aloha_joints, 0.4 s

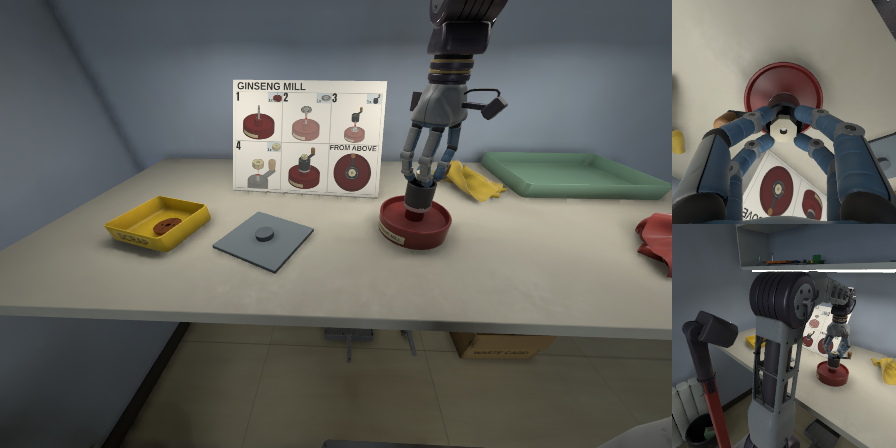R joints -5 3 100 0 78 -129, 749 37 136, -1 -1 -100, -70 72 0, 24, tips 18 -20 147, 18 20 147, -18 19 147, -18 -20 147. Torso joints 181. Camera 336 193 317, 80 3 -60, 4 -100 0
[-0.087, 0.046, 1.754, -0.004, 1.353, -2.254, 0.19, 0.018, -0.020, 0.147, 0.018, 0.020, 0.147, -0.018, 0.019, 0.147, -0.018, -0.020, 0.147, 0.181]

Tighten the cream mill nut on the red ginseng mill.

[-0.086, 0.043, 1.756, -0.002, 1.349, -2.892, 0.06, 0.018, -0.010, 0.147, 0.018, 0.012, 0.147, -0.018, 0.010, 0.147, -0.018, -0.011, 0.147, 0.181]
